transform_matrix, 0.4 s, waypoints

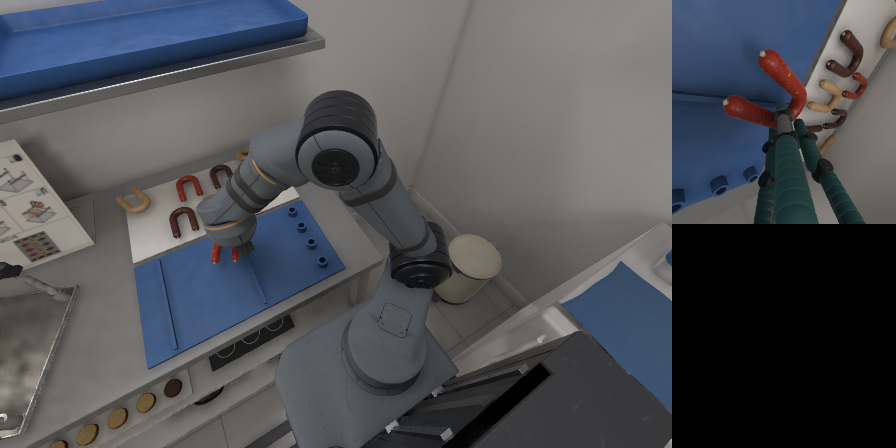R 496 161 69, 54 4 -84, 34 90 27, 26. Base. Camera 3 132 668, 51 -30 -81, -50 -87 0
matrix: -0.768 0.337 0.545 0.496 0.427 0.903 0.043 0.161 -0.477 0.266 -0.838 0.069; gripper: 0.026
base: 0.000 0.000 0.000

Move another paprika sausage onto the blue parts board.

matrix: -0.865 0.054 0.499 0.435 0.179 0.962 0.207 0.244 -0.468 0.268 -0.842 0.062; gripper: 0.020
